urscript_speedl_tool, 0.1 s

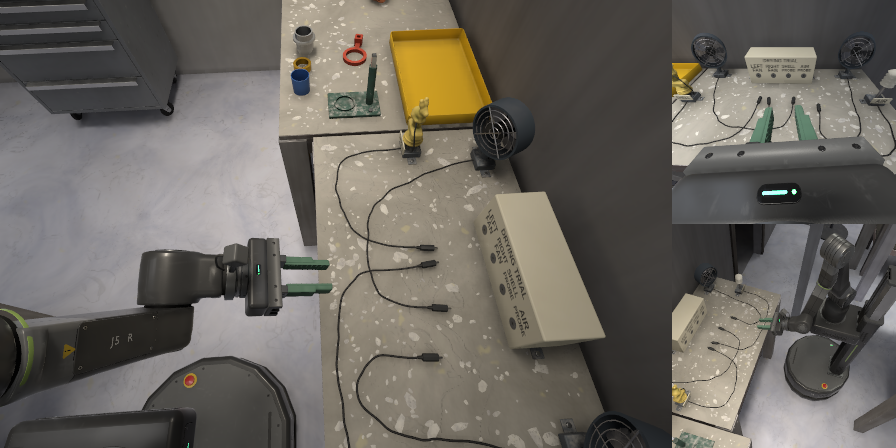R -25 509 159, 93 35 10, 14 -7 -99, 30. Base. Camera 714, -1 89 45, 100 1 0

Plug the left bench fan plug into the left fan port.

speedl(in_tool([-0.027, 0.039, 0.231, -0.24, -0.28, 0.18]), a=5)
rq_move(185)
set_base([0.000, 0.000, 0.00])
